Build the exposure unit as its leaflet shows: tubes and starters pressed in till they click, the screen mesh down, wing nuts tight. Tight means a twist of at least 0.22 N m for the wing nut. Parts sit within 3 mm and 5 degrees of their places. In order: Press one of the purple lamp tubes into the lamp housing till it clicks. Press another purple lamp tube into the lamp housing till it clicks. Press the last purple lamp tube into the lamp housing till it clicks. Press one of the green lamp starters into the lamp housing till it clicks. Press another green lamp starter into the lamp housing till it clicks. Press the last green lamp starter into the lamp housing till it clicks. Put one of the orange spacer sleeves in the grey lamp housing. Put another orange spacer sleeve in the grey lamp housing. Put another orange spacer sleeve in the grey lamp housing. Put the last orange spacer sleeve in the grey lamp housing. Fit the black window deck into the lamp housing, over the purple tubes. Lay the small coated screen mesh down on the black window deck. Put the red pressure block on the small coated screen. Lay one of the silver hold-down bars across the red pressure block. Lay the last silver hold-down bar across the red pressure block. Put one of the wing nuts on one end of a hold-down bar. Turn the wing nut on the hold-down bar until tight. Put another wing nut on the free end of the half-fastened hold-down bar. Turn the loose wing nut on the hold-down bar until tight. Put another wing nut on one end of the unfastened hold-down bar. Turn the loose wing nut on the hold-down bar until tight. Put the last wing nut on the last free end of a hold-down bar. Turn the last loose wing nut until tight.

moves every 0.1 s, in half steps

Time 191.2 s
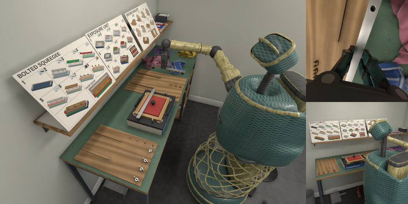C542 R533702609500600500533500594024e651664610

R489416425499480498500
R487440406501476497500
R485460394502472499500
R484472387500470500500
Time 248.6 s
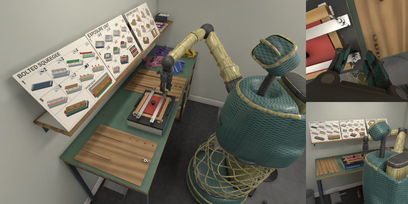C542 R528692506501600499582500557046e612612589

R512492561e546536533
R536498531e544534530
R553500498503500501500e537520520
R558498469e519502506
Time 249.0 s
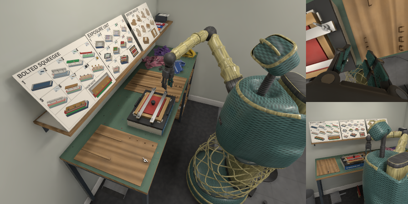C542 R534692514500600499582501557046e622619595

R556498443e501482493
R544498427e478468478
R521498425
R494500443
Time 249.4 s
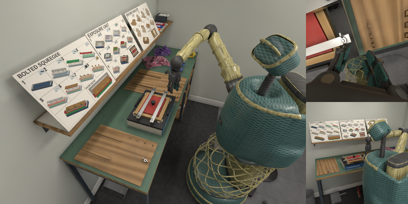C542 R543691500500600500582500557046e618613591

R469502469
R451502500
R439500530e482512500
R443500555e501526515
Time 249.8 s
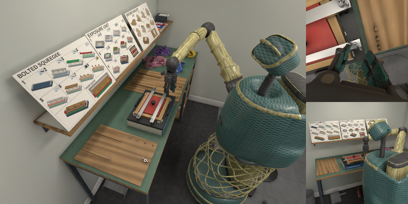C542 R534691499501600500582500557045e611610587

R454502574e518532522
R481502570e531534527
R507500555e539532530
R532498529e542526526
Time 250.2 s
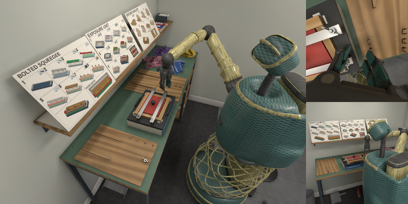C542 R529692513501600499582500557046e617617593

R551498499e536518518
R558500469
R558498442
R544498427
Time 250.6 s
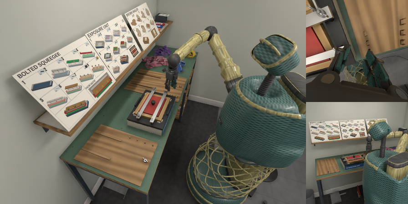C542 R541692508500600499582501557046e622617595

R519498426e461460470
R494500443
R469502469
R451500500
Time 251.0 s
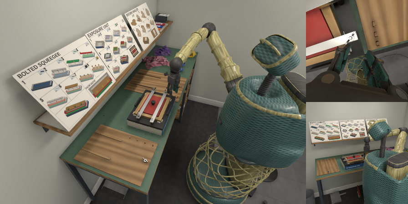C542 R540692496500600500582500557045e613609588

R439500530
R443500555e502524513
R456500573e517536525
R480502572e530536530
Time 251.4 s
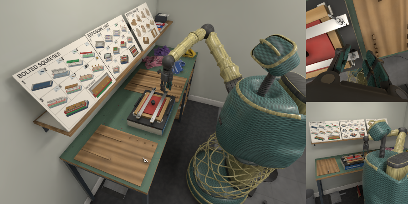C542 R529692507501600499582500557046e613613590

R507500555e539532530
R532500529
R551498499
R560498468
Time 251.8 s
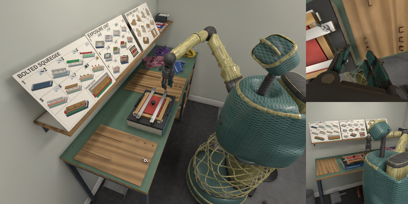C542 R534692514500600499582501557046e621619595

R557498440e501486493
R542498428e479472481
R520500428e462460470
R494500443e454460467
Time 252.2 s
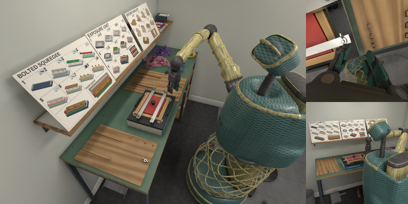C542 R543692500500600500582500557046e618613591

R467500465e454472470
R446500495e466488481
R433502527e479506495
R446500536498476501500e489518505
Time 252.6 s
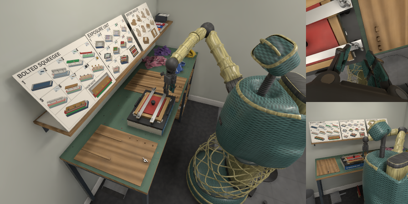C542 R533692499501600500582499557045e610609587

R474500520498434501500e495526512
R496500504499406503500e495530512
R501498497501398502500
R502500499500412500500e496520509
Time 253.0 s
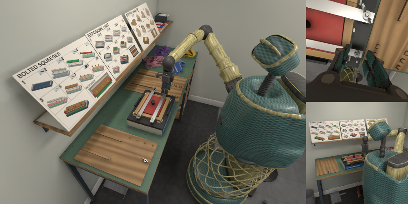C542 R530692501501600499533501594046e609614589

R502500499500452500500
hold
hold
R499498498500502500460
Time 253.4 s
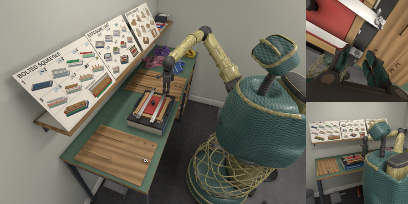C542 R530692501501600499512501599046e609616590

R499500498500500500460
R500500500500500500460
R499500498500500500470
hold
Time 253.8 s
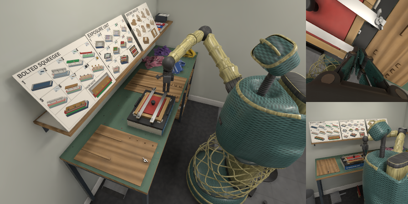C542 R530692501501600499512501599004e608616590

hold
R500498500500512500500
R500498500500540500500
R500498500500560500500e502488495
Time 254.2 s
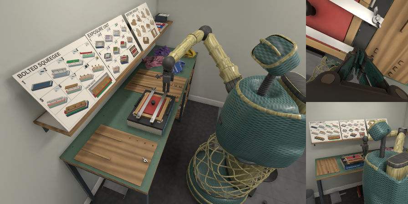C542 R530692501501600499526501597003e609615589

R500498500502568499500
R500498500502570499500e503484492
R500498500500572500500
R500498500500568500500
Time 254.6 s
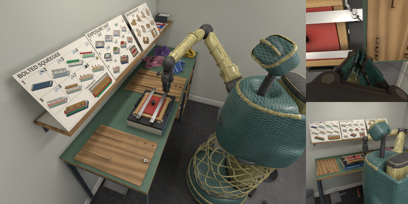C542 R530692501500600499571501571003e610612588

R500498500502558499500e501484493
R500498500502544499500
R500498500500530500500
R500498500500520500500
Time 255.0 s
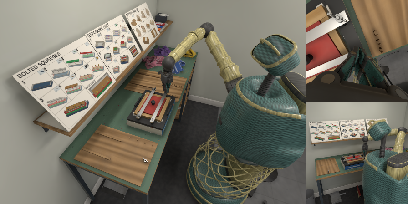C542 R530692501501600499589500545003e610609587

R500498500500512500500
hold
hold
R500498500500504500519
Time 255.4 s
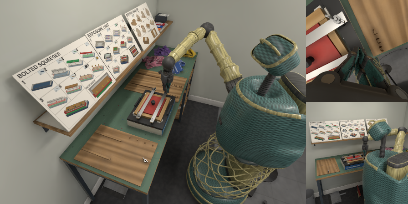C542 R530692501500600499591500542003e610609587

hold
hold
hold
R502492499
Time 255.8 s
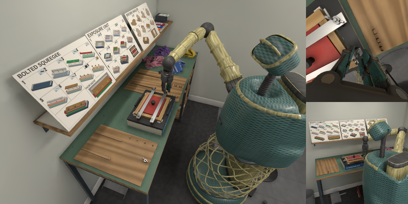C542 R530692501500600499592500540025e610609587

R502472499
R496452488
R489442465502498499500e485468474
R483450439502494499503e463460458
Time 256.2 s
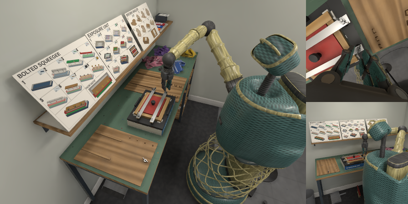C542 R529685500500600499592500540025e610604584

R475476414500492500500e442452442
R470498399500490500500e425454430
R470506394500490500500e421462426
R470506394498490501500e424468424
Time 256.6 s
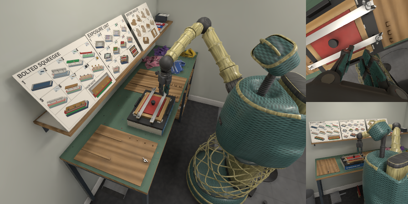C542 R523680478501600500588499547028e595594569

R470504394498490501500e426474423
R470504394498488501500e427480420
R470506394498488501500e430484418
R470504394498490501500e434486417
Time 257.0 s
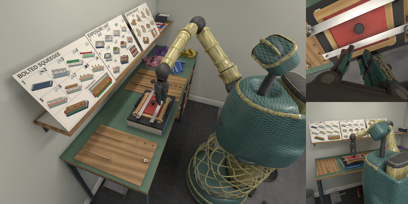C542 R516681454501600500584499554028e578589550

R470504394498490501500e438492415
R468504395498490501500e441496413
R470506394498490501500e443500412
R471506396499490503500e446504413
